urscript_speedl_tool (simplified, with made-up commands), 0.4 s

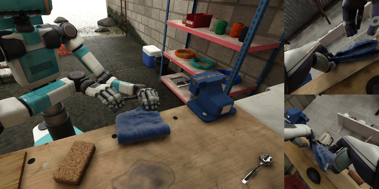R -87 375 442, 62 64 -45, 52 -76 -38, 47, tips 15 17 122, 21 78 123, 4 78 122, -12 79 119, -28 80 107. L 34 396 451, 25 25 -94, -7 97 24, 3, tips 16 -43 122, 23 -62 123, 3 -59 124, -13 -54 119, -28 -56 107. Camera 566, 1 58 82, 100 -2 0

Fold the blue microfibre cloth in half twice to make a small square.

right: speedl(in_tool([-0.001, 0.000, 0.001, 0.00, 0.00, 0.00]), a=5)
right: rq_move(127)
right: set_thumb([0.000, 0.000, 0.000])
right: set_index([0.000, 0.000, 0.000])
right: set_middle([0.000, 0.000, 0.000])
right: set_ring([0.000, 0.000, 0.000])
right: set_little([0.000, 0.000, 0.000])
left: speedl(in_tool([0.004, -0.014, 0.004, -0.69, 0.02, 0.03]), a=5)
left: rq_move(255)
left: set_thumb([0.000, 0.000, 0.000])
left: set_index([0.000, 0.000, 0.000])
left: set_middle([0.000, 0.000, 0.000])
left: set_ring([0.000, 0.000, 0.000])
left: set_little([0.000, 0.000, 0.000])
